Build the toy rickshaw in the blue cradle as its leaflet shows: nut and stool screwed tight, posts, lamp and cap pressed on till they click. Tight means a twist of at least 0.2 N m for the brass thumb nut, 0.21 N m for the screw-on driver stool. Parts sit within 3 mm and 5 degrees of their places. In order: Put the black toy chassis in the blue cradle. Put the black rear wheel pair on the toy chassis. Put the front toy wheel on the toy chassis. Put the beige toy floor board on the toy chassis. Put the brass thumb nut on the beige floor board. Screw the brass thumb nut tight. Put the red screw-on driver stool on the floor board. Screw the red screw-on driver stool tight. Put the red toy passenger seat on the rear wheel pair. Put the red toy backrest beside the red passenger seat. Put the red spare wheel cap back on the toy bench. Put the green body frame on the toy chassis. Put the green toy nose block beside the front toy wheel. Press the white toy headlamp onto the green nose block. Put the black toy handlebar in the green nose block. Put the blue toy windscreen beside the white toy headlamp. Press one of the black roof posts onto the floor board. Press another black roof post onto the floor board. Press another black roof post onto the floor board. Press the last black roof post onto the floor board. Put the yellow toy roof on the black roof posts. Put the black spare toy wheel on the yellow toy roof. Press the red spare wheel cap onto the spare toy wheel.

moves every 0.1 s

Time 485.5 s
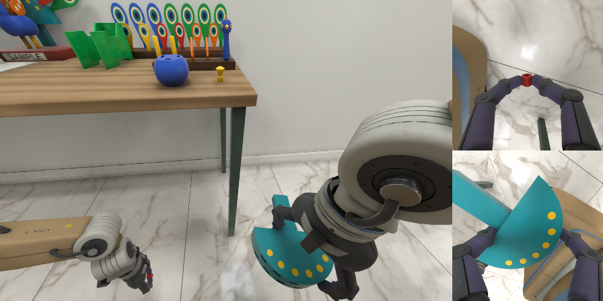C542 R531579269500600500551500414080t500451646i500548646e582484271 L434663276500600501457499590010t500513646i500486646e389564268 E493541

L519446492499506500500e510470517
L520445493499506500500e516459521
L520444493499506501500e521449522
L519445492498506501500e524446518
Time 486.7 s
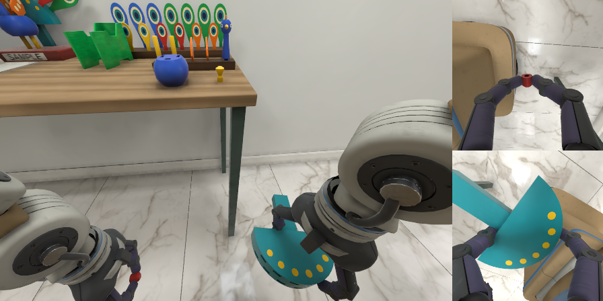C542 R531579269500600500551500414080t500451646i500548646e582484271 L452597265500600501482499598010t500513646i500486646e402507270 E493541

L508450488499506501500e499468478
L507460490498505501500
L505472493498503500500
L503485496
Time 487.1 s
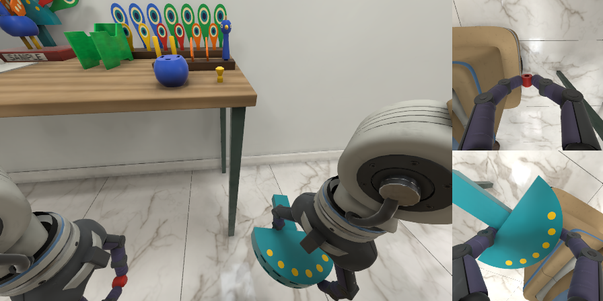C542 R531579269500600500551500414080t500451646i500548646e582484271 L454581262500600501489499599010t500513646i500486646e401496263 E493541

hold
hold
hold
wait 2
L500499498
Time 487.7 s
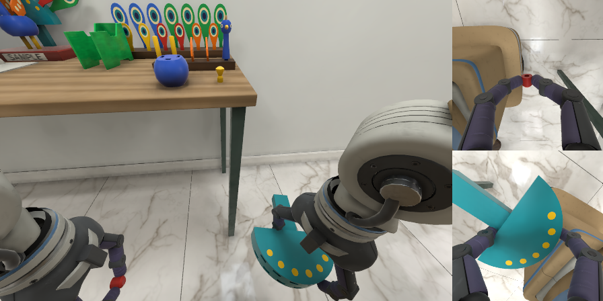C542 R531579269500600500551500414080t500451646i500548646e582484271 L455579261500600500489500599010t500513646i500486646e401496262 E493541

L500500498
hold
hold
hold
R500497499 L500497499
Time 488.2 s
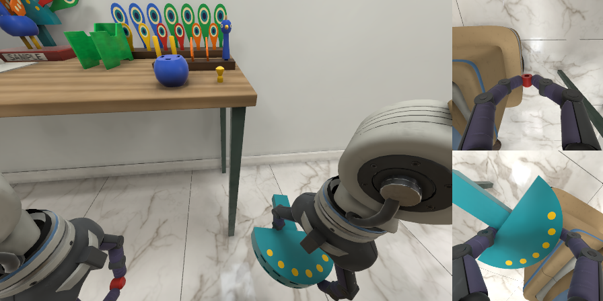C542 R531579269500600500551500414080t500451646i500548646e582484271 L455580261500600500489500599010t500513646i500486646e401496262 E493541

R500494499e501502506 L500494499e500501503
R500489499e501501509 L500489499501500500500e500499504
R500484499501500500500e501497509 L501485499e501495504
R501481499e500492506 L500481499e501491503
